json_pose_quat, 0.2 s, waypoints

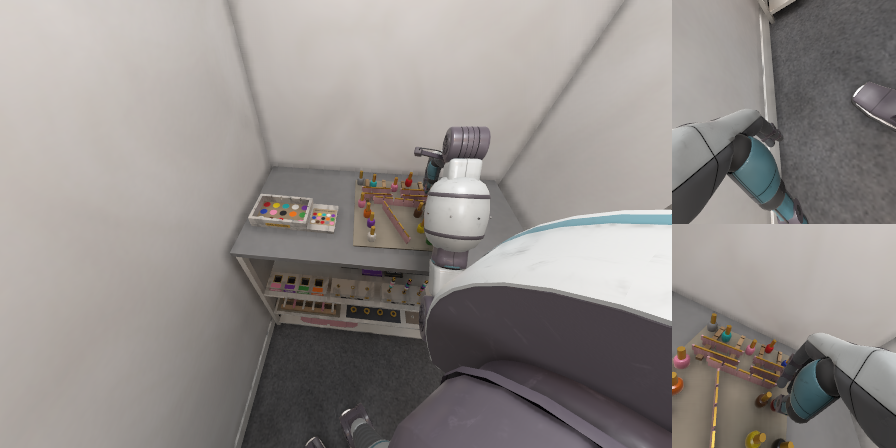R 457 -636 1044, 0 0 -100, 65 -76 0, 13, tips 22 42 153, 30 75 154, 6 75 154. L 78 366 272, -48 25 -84, -85 9 51, 119, tips 22 14 152, 30 -130 154, 6 -130 154. Base. Head -32 49. Camera 102 -41 1541, 56 -35 -75, -52 -85 0
{"right": {"position": [0.457, -0.636, 1.044], "rotation": [0.001, 0.937, 0.349, 0.001], "gripper": 0.013, "thumb": [0.022, 0.042, 0.153], "index": [0.030, 0.075, 0.154], "middle": [0.006, 0.075, 0.154]}, "left": {"position": [0.078, 0.366, 0.272], "rotation": [0.106, 0.622, -0.732, -0.259], "gripper": 0.119, "thumb": [0.022, 0.014, 0.152], "index": [0.030, -0.130, 0.154], "middle": [0.006, -0.130, 0.154]}, "base": [0.000, 0.000, 0.000], "head": [-0.550, 0.849]}

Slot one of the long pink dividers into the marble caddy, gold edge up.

{"right": {"position": [0.457, -0.619, 1.029], "rotation": [0.000, 0.963, 0.270, 0.000], "thumb": [0.022, 0.041, 0.153]}, "head": [-0.549, 0.848]}
